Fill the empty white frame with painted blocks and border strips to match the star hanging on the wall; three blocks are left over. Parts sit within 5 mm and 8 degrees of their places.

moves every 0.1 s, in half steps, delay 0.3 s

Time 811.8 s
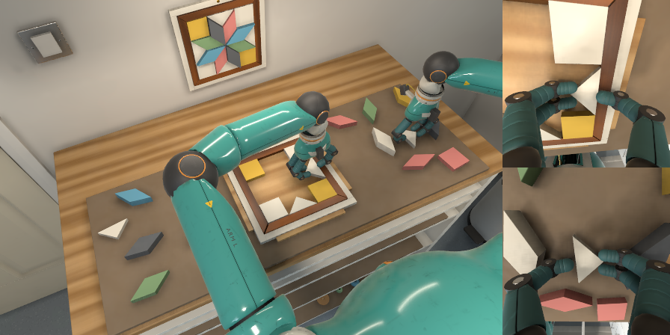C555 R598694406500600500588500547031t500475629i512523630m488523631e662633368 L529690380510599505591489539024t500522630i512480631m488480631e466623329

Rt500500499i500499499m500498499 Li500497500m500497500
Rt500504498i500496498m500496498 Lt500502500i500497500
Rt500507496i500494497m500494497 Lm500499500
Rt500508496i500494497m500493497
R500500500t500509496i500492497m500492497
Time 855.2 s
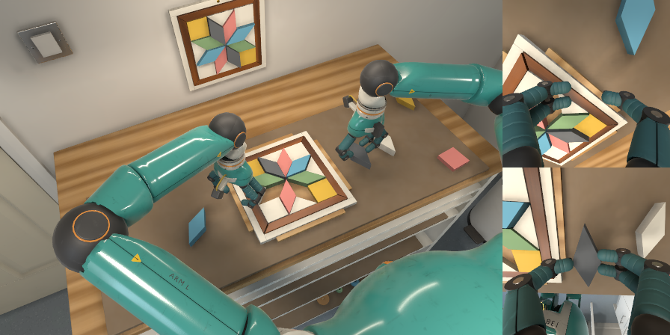C555 R550679380500600500585500553031t500474630i512522631m488523631e621637385 L477683354498600500410498543040t500529630i512472631m488472631e436610291

R414510453500480500500 L442506463500488500500
R425510459501484502500 L450504468500488500500
R447506470501488502500 L465502478500490500500
R466502481500492500500 L477500486500494500500
R484500492 L489500494
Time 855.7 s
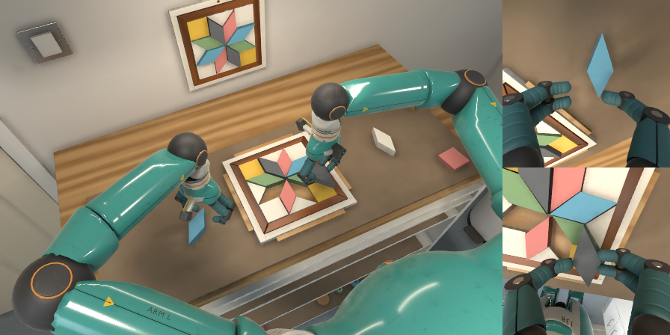C555 R526681366500600500573500568031t500474630i512522631m488523631e595634384 L460684344500600500405499531040t500529630i512472631m488472631e430613275

hold
R500500500499500503500 L500500500
hold
hold
R501504502494500502500 L500508500
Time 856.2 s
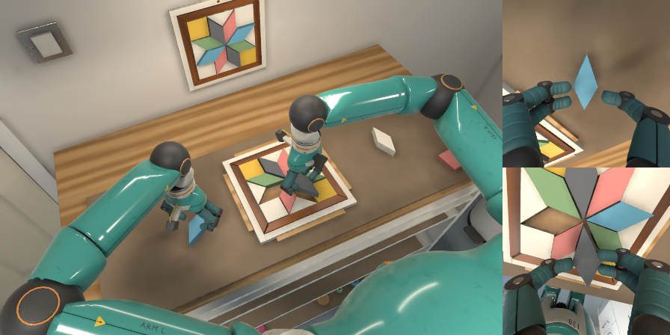C555 R519681362500600500570500572031t500474630i512522631m488523631e590634383 L455684341500600500404500527040t500529630i512472631m488472631e429613272

R502506504490502502500 L500514500
R502508504492502501500 L500514500
R500508500496500502500 L500512500
R499512498498500501500 L500510500
R500514500 L500510500e502498504
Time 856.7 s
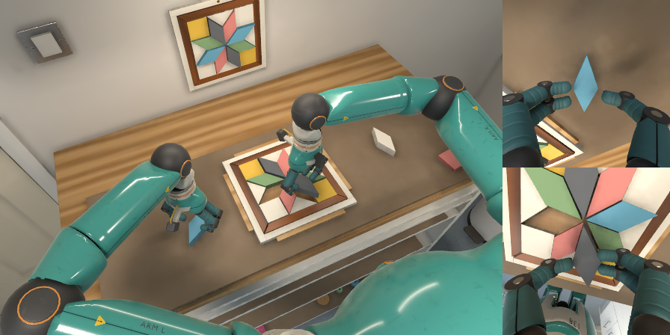C555 R519682362499600496570504571031t500474630i512522631m488523631e592636383 L455686341500600500404500527040t500529630i512472631m488472631e429614272

R500516500 L500510500e502498504
R500516500 L500510500e501500502
R500516500 L499510498e501500502
R500516500 L500506500
R500510500 L500504500
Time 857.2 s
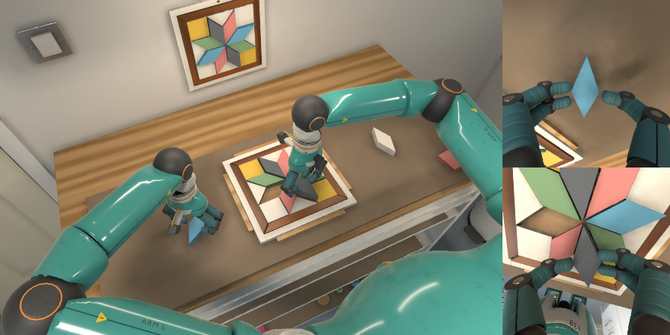C555 R519686362498600494570506571031t500474630i512522631m488523631e592638384 L455689341500600500404500527040t500529630i512472631m488472631e429614273

R500506500
R500502500
Rt500508496i500494497m500493497 L500500500t500495500i500505500m500505500
Rt500503499i500498499m500498499 Lt500494500
Rt500499500i500501500m500501500 Li500505500m500505500
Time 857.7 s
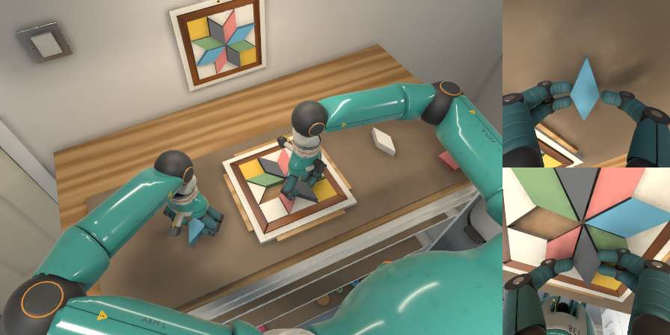C555 R519689362498600494570506571031t500474630i512522631m488523631e593640384 L455690341500600500404500527040t500529630i512472631m488472631e429614273

Rt500498500i500502500m500502500 Lt500501500i500501500m500501500
Rt500496500i500504500m500504500 Lt500498498i500503498m500503498
Rt500497500i500504500 Lt500495497i500506497m500506497
Rt500499500 Lt500491496i500507497m500508497
Lt500493497m500506498
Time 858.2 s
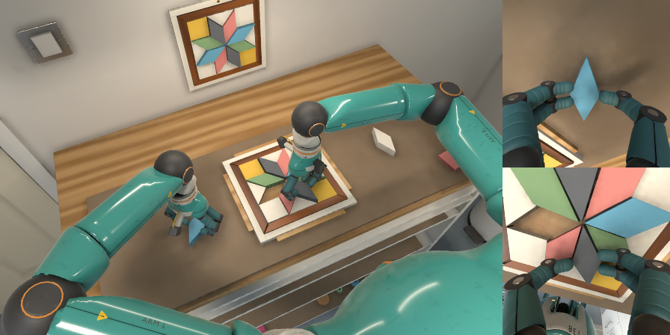C555 R519689362498600494570506571033t500473630i512523631m488524631e593640384 L455690341500600500404500527033t500526630i512476631m488476631e429614273

R500498500 L500498500t500491496i500508497m500508497
R500488500 L500488500
R501476502t500497500i500503500m500503500 L501476502
R505464507500504500500t500493504i500512508m500511508 L506464504499502498500t500491496
R513458516502510499500t500487512i500515514m500515514 L513456505499504498500
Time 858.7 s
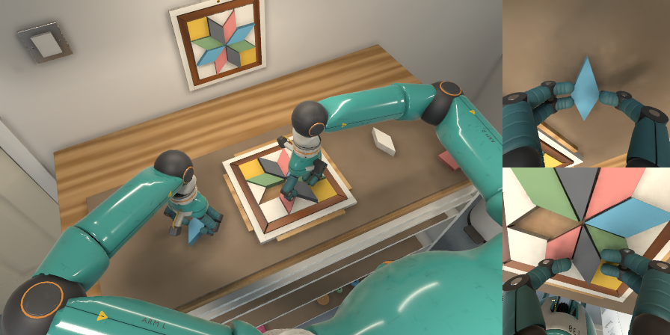C555 R519688362498600494570506571038t500472630i512527631m488527631e593639384 L455689341500600500404500527032t500526629i512477630m488476631e429614273

R525462529502518499500t500477514i500520513m500520513 L527460513500508500500
R534468542502526499500t500479511i500519508m500519508 L537472517499512503500
R543476552502532499500 L546484522498514501500
R547480557502536499500 L551492525500516500500
R547484557500536500500 L553496524500516500500
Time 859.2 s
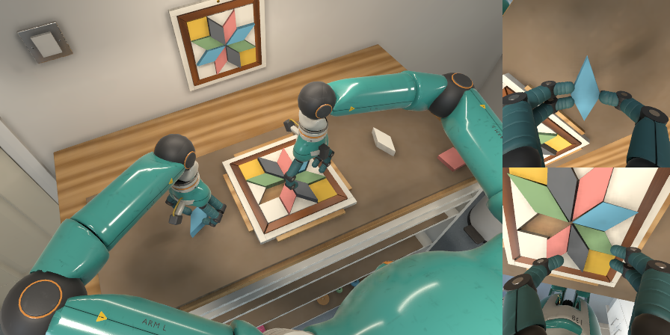C555 R524678369498600495579505561081t500450644i512548645m488549645e598634385 L461680343500600500406500533032t500526629i512477630m488477631e430611276

R546484559500536500500t500499499 L553498524500516500500e519488542
R546482559501536497500m500501500 L551500525501516497500e521488541
R548480558501536497500 L551502525501516497500
R548480558501536497500t500499500 L550500523500516500500
R548484558501536497500 L550502523500516500500
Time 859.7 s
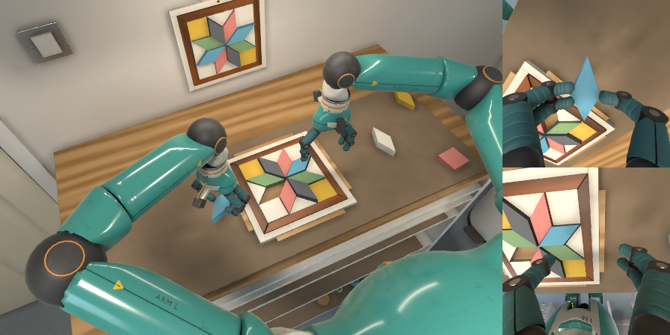C555 R536673383497600497594504534094t500444645i512555646m488555646e609632385 L473678349500600500411500545032t500526629i512477630m488477631e434609285

R548482558502536499500 L551502525500516500500
R547482557502536499500 L551506525500516500500
R548484558501536497500 L551506525502516499500
R546488559501534497500 L551506525502516499500
R541492553501532497500 L548506522500514500500e533496538
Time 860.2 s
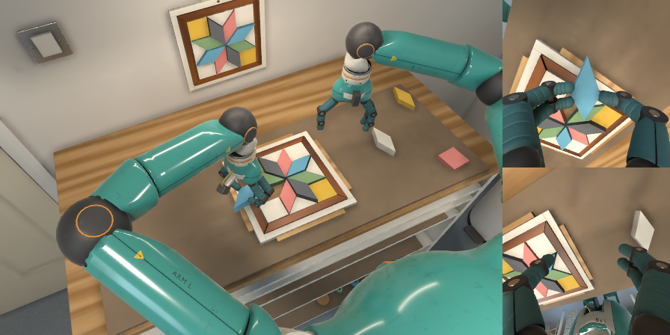C555 R549668399497600499600503501095t500443645i512555646m488556647e620629385 L487679356500600500419500558032t500526629i512477630m488477631e440607297

R539494547501530497500e514492497 L542506518500512500500
R527496534501520497500e507492497 L529502514500508500500
R515498522502512499500e507494497 L519498510502506499500
R506502509502506499500
hold
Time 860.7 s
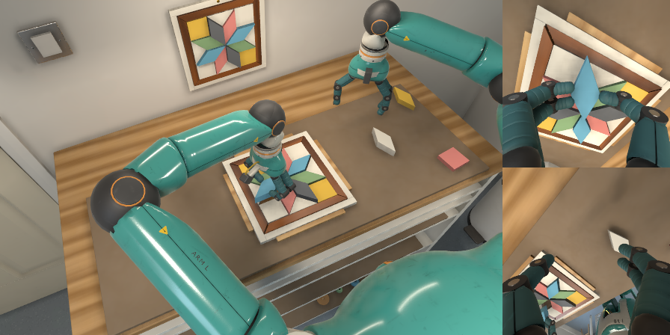C555 R561665414499600500595500469095t500443645i512555646m488556647e626626383 L501680362500600500427500569032t500526629i512477630m488477631e450607309

L500500500
hold
R500500500
L498506501500502500500
L498512501501502502500
L497518499
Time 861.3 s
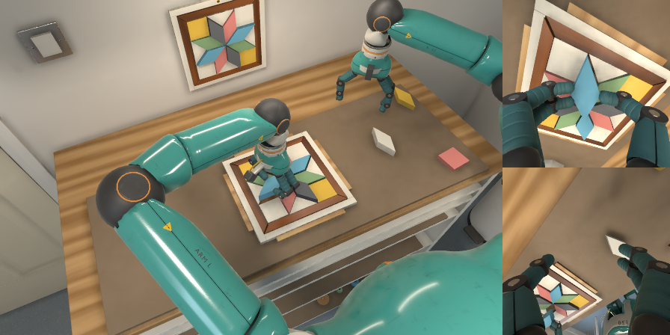C555 R561665416500600500594500467095t500443645i512555646m488556647e626626383 L502680362500600501428500570032t500526629i512477630m488477631e450607310

L500520500
L503516503
L505508507
L504504505
L501504502
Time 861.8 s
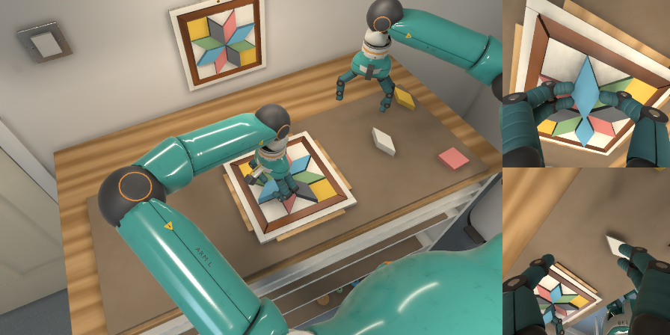C555 R561665416500600500594500467095t500443645i512555646m488556647e626626383 L502685363499600501429499570032t500526629i512477630m488477631e450609311

L500508500
L500510500
L499510498
L497508497
L497506497
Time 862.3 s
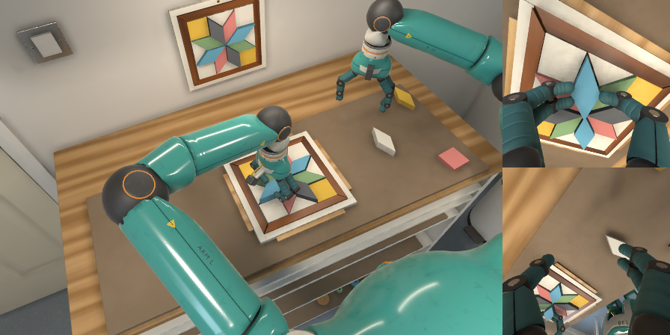C555 R561665416500600500594500467095t500443645i512555646m488556647e626626383 L502686363499600501429499570032t500526629i512477630m488477631e451610312

L499504498t500493497i500506498m500506498
L500504500t500498499i500502499m500502499
L500502500t500501500i500499500m500499500
Lt500502500i500498500m500498500
Lt500503500i500497500m500497500
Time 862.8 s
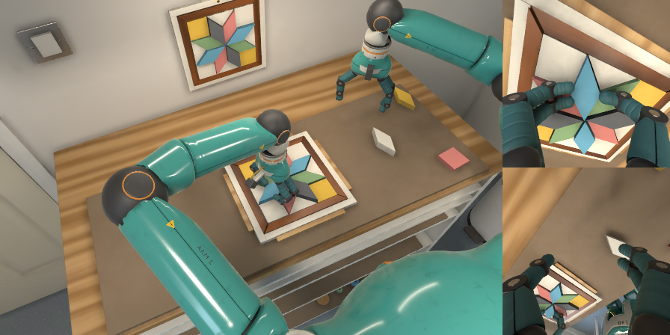C555 R561665416500600500594500467095t500443645i512555646m488556647e626626383 L502688363499600501429499570032t500526629i512477630m488477631e450611312

Li500497500m500497500
Lt500501500
hold
L500498500
L500488500
L498474501t500503500i500496500m500496500
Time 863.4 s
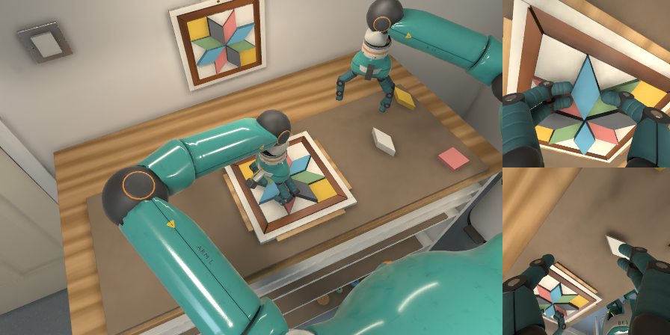C555 R561665416500600500594500467095t500443645i512555646m488556647e626626383 L502688363499600501429499570038t500528629i512474631m488473631e450611312

L488462498t500508505i500488509m500488509
L475456493t500513513i500482516m500482516
L453456487t500523515i500477514m500477514
L434462481t500521511m500485507
L420468479i500489502m500489502
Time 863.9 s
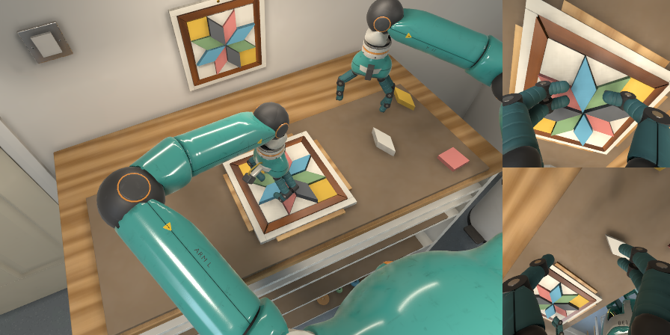C555 R561665416500600500594500467095t500443645i512555646m488556647e626626383 L500682362499600501429499570049t500533632i512467635m488466635e450609310

L413470477e462496438
L410470476e465496436
L410468476498500501500t500501499e469500439
L410472476t500501500e472504442
L410474476e476508445
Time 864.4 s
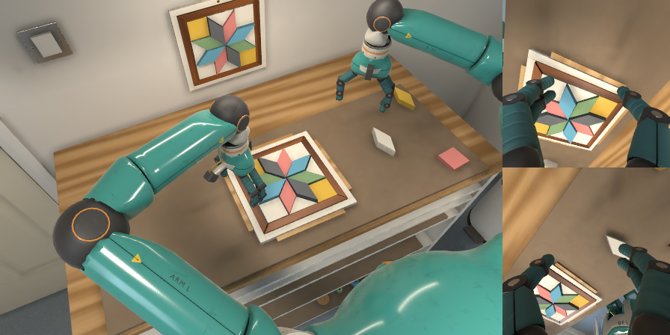C555 R561665416500600500594500467095t500443645i512555646m488556647e626626383 L478671356500600501429499571094t500556646i512445646m488445646e438606292

L417480477e480508452
L427486480499500498500e486504460
L446494485e491502473
L468498491498500501500e495504489
L485500495
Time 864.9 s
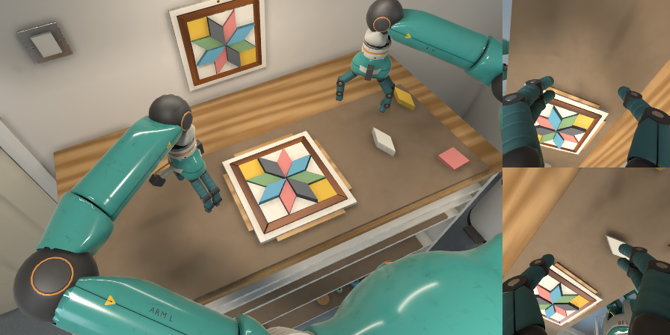C555 R561665416500600500594500467095t500443645i512555646m488556647e626626383 L454665350500600500429500571095t500557646i512445646m488444647e432608278

L496500500
hold
hold
hold
hold
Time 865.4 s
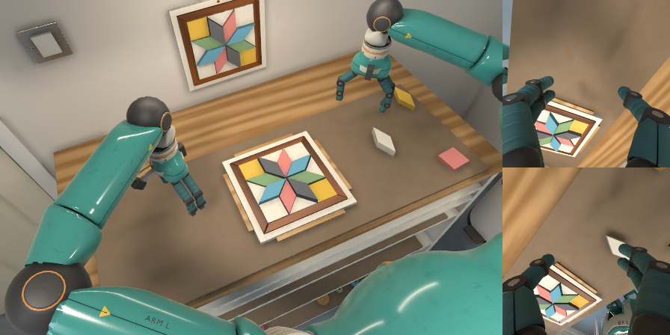C555 R561665416500600500594500467095t500443645i512555646m488556647e626626383 L450665349500600500429500571095t500557646i512445646m488444647e431609276

hold
hold
hold
hold
hold
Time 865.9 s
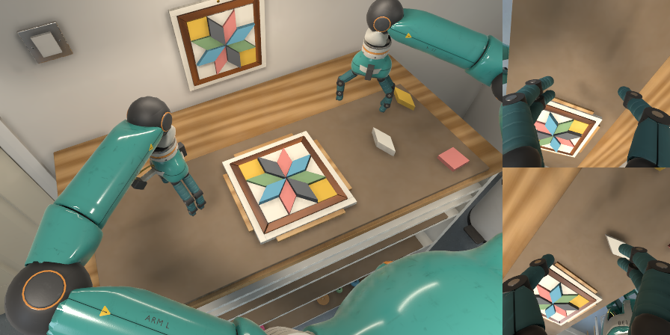C555 R561665416500600500594500467095t500443645i512555646m488556647e626626383 L450665349500600500429500571095t500557646i512445646m488444647e431609277

hold
hold
hold
hold
hold
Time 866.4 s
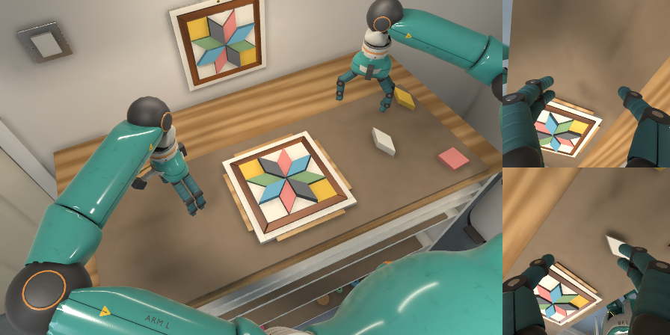C555 R561665416500600500594500467095t500443645i512555646m488556647e626626383 L450665349500600500429500571095t500557646i512445646m488444647e431609277

done
